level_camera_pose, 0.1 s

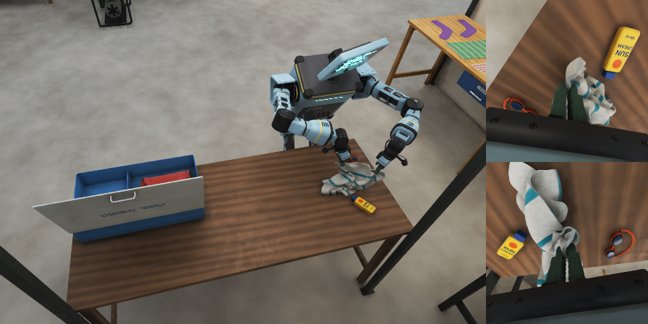R 584 1340 1175, 29 96 -1, -23 8 97, 6. L 767 1346 1128, -16 99 -3, -71 -13 -70, 5. Base. Camera 1488, 2 75 66, 100 -3 0
R646835544529596499477508597006 L692837532484599497429487430005 B500500500

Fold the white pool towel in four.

R642831543529596500477507597005 L691834533483599497435487425003
